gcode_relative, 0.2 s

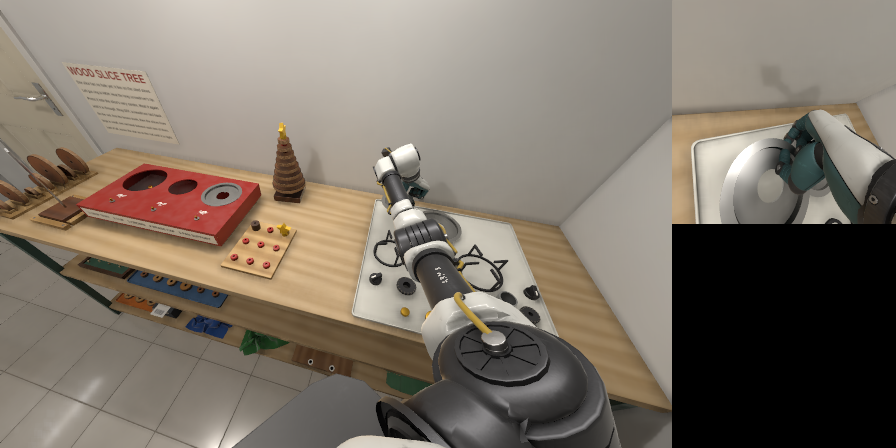R 481 -685 74, 1 8 -100, -7 -99 -8, 0, tips 17 40 104, 19 53 109, 7 44 63, -10 41 56, -22 42 51. Base. Head -36 41. Camera 91 -55 611, 57 -43 -70, -58 -81 3

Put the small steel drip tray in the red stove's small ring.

G91 G1 X7.6 Y15.0 Z36.8 A0.1 B0.3 C3.2 S0.0
M100 (index) -0.2 -0.3 -1.2
M100 (ring) 0.4 1.7 -0.7
